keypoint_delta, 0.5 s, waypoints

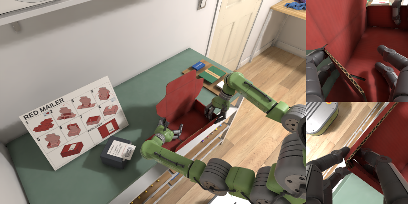R 324 870 681, -28 93 -22, -95 -25 16, 1, tips 20 -19 144, 18 -2 145, -18 19 144, -18 -13 142. L 106 869 646, 49 33 81, 83 10 -54, 72, tips 19 44 147, 18 -44 147, -18 -44 146, -18 44 146. Base. Camera 1703, 0 73 68, 100 0 0

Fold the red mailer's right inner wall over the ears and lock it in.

R470495481550510539558519536t498503499i501479485m501500500r501509498 L501507497493506503501502498t500500500i500503500m500500500r500490500 B500500500
